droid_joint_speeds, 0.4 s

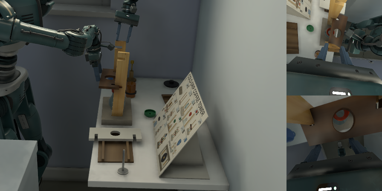R joints 74 -18 -98 75 65 -83 89, 356 187 179, 19 2 -98, 12 -99 0, 90. L joints 112 56 -115 95 125 -76 -51, 454 239 348, -11 -38 -92, -98 -11 16, 38. Torso joints 489. Base. Camera 709 -1516 890, -7 90 -42, 99 11 6

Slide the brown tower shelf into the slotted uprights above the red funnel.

[0.00, -0.02, 0.00, -0.11, 0.00, 0.02, -0.08, 0.18, -0.05, -0.03, 0.00, -0.06, 0.00, 0.02, -0.03, 0.67, -0.001, 0.000, 0.000, 0.000]
